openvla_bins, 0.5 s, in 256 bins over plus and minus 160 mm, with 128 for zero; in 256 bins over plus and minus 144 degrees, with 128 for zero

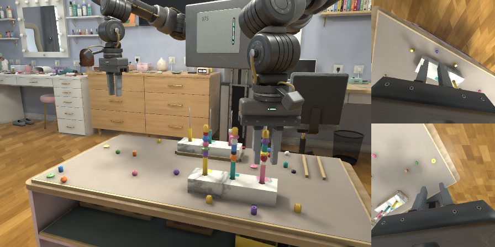R -252 -112 989, 0 97 25, -76 -16 63, 32. L 164 70 568, 0 97 25, -100 -1 6, 24. Base. Camera 355, 0 -97 -25

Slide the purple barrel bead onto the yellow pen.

129 128 127 128 128 128 73 130 128 128 128 128 128 55 128 128 127
